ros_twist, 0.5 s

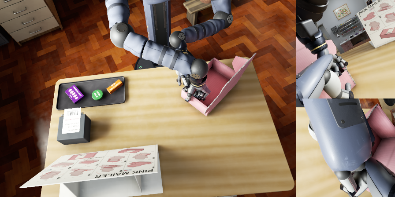R 615 -66 30, 34 -48 -81, -32 75 -58, 4, tips 17 32 107, 19 57 104, 6 45 63, -10 43 56, -22 42 51. L 558 -82 56, 50 -16 -85, -87 -6 -50, 29, tips 16 -16 107, 16 -78 107, 7 -43 75, -10 -40 66, -22 -39 59. Camera 1003 -280 943, -45 4 -89, 28 95 -10

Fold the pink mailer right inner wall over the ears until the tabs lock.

right_twist: {linear: {x: -0.006, y: 0.009, z: 0.007}, angular: {x: -0.05, y: 0.00, z: -0.01}}
right_gripper: {position: 0.000}
right_thumb: {thumb_x: 0.000, thumb_y: 0.000, thumb_z: 0.000}
right_index: {index_x: 0.000, index_y: 0.000, index_z: 0.000}
right_middle: {middle_x: 0.000, middle_y: 0.000, middle_z: 0.000}
right_ring: {ring_x: 0.000, ring_y: 0.000, ring_z: 0.000}
right_little: {little_x: 0.000, little_y: 0.000, little_z: 0.000}
left_twist: {linear: {x: -0.006, y: -0.010, z: 0.036}, angular: {x: 0.00, y: 0.00, z: 0.00}}
left_gripper: {position: 0.027}
left_thumb: {thumb_x: 0.000, thumb_y: 0.000, thumb_z: 0.000}
left_index: {index_x: 0.000, index_y: 0.000, index_z: 0.000}
left_middle: {middle_x: 0.000, middle_y: 0.000, middle_z: 0.000}
left_ring: {ring_x: 0.000, ring_y: 0.000, ring_z: 0.000}
left_little: {little_x: 0.000, little_y: 0.000, little_z: 0.000}
